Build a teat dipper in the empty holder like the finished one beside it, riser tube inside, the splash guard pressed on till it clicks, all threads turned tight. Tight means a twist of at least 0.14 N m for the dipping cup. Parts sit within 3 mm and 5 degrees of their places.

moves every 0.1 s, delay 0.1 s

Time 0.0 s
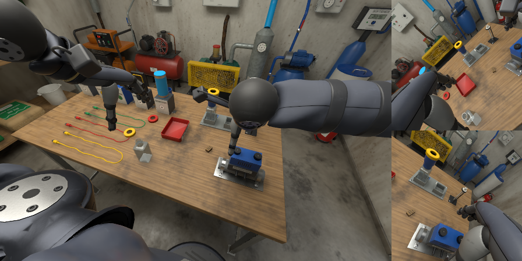C546 R532589321500600500547500588096t515488623i521606624m504606625r487607622l472604602e596532271 L459565321500600500453500412096t515512623i521394624m504394625r487393622l472396602e375546280

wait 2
Li501500500r500511501l500502501
Li502500500m501500500r500542494l502524507
Li502500500m502500500r502563467l506554496
Lr503549448l507560467
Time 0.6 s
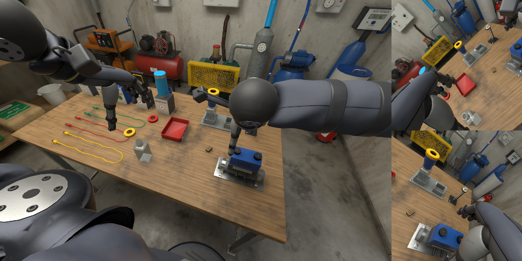C546 R532589321500600500547500588096t515488623i521606624m504606625r487607622l472604602e596532271 L459565321500600500453500412096t515512623i523395624m505394625r487426619l473413608e375546280

Ll504536455
Ll501509467
Ll500499488
Lt500499500i500502501m500501500r500499495l501499494
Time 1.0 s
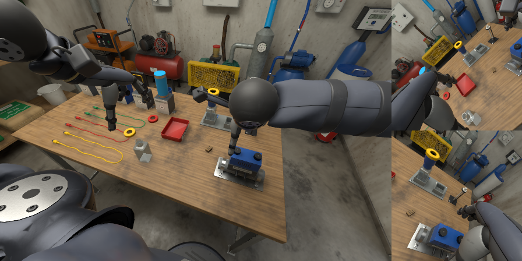C546 R532589321500600500547500588096t515488623i521606624m504606625r487607622l472604602e596532271 L459565321500600500453500412096t515512623i523394624m506394625r490461571l478462564e375546280

R504500498 L499502502500502500500t500491501i500512501m500509500
R511499495 L498505504500505500500t500488501i500514501m500512500
R519498491 L496508507500508500500t500486501i501511500m500512500
R526498487 L494511510500511500500t500493501i501500500m500503500
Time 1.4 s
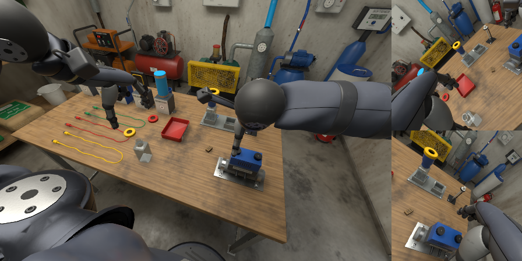C547 R535588319500600500547500588096t515488623i521606624m504606625r487607622l472604602e598532270 L459567322500600500449500414081t515502624i523408626m506404625r490460566l479461560e375546278

R533498484 L493515512500514500500t501476499i500510500m500512499r500499498l500499498
R539498481 L492518513500516500500t500494500i500502500m500503500r500499500l500499500
R542497480 L491520514501518500500t501477497i499512500m500512499r500500498l500500499
R542497481 L491521514501518500500t499510500i500497500m500498501r500500501l500501501
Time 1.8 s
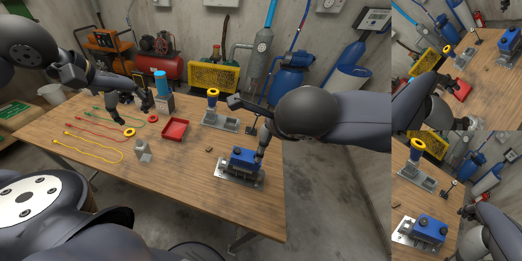C547 R550588312500600500547500588096t515488623i521606624m504606625r487607622l472604602e610533259 L455574328500600499431499428057t515486625i524414626m506413625r490459565l479460559e373547271

R537497483 L491521514501518500500
R531498486 L491522513500518500500l500500501
R523499489 L491523512500518500500
R516499492 L491523512501518500500
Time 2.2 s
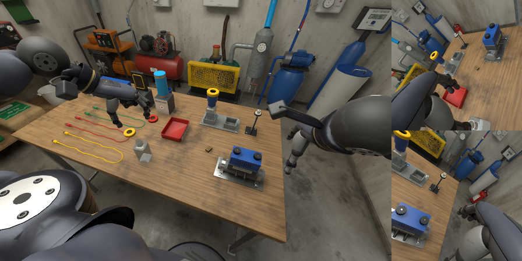C546 R565587305500600500547500588096t515488623i521606624m504606625r487607622l472604602e623535244 L451583334500600499414500449067t515494625i524412626m506411626r490460566l479461560e372548270

R509499495 L492523511501518500500
R504500498 L492524510500518500500
R501500500 L492525510500519500500
L493525509500519500500
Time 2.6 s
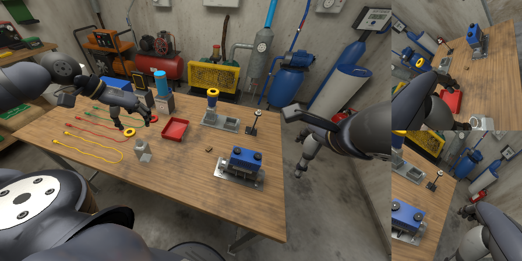C546 R568586303500600500547500588096t515488623i521606624m504606625r487607622l472604602e626536238 L448594338500600500403500474068t515495625i524411626m506411626r490460566l479461560e373550274

L493525508501518500500
L493525507501517500500
L494523505500516501500
L495520504500514501500
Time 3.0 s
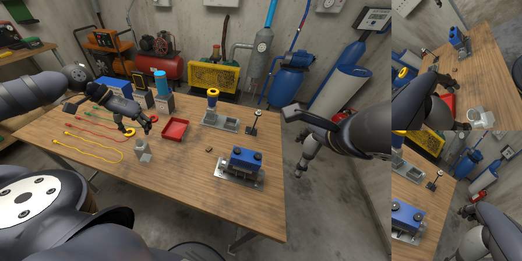C546 R568586304500600500547500588096t515488623i521606624m504606625r487607622l472604602e626536238 L445605342501600500400501500068t515495625i524411626m506411626r490460566l479461560e374552281

L496516504500511500500
L498511502500507500500
L499507500500504500500
hold
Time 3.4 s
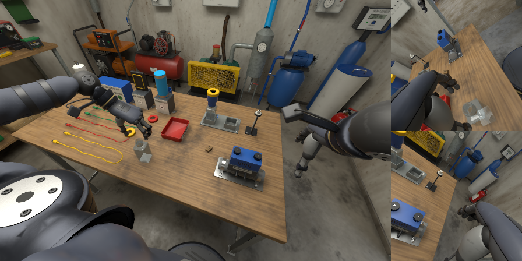C547 R568586303500600500547500588096t515488623i521606624m504606625r487607622l472604602e626536238 L443611343500600500401500515068t515495625i524411626m506411626r490460566l479461560e376554286

L500500500
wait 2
L500504500
R500500500 L500512500500501500500
L501519499
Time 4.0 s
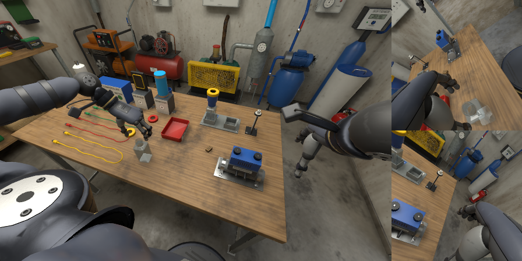C546 R568586304500600500547500588096t515488623i521606624m504606625r487607622l472604602e626536238 L443612343500600500401500516068t515495625i524411626m506411626r490460566l479461560e376554286

L501523499
L500524500
L500524500
L500521500
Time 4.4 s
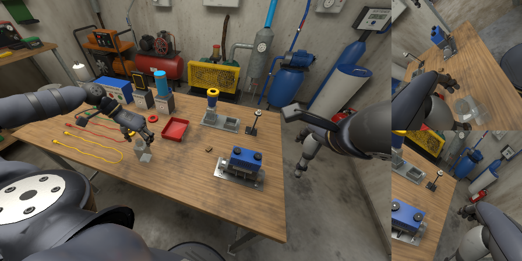C547 R568586304500600500547500588096t515488623i521606624m504606625r487607622l472604602e626536238 L443621343500600499401500517068t515495625i524411626m506411626r490460566l479461560e377554288

L500516500
L500510500
hold
hold
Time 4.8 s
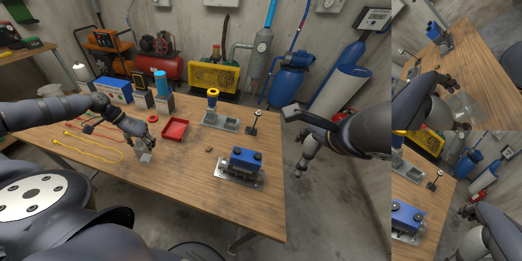C547 R568586304500600500547500588096t515488623i521606624m504606625r487607622l472604602e626536238 L443629343500600500401500516068t515495625i524411626m506411626r490460566l479461560e377555290

Li500499500m500501500
Lt500496500i500503500m500505500
hold
Lm500505500
Lt500497500i500503500m500506500
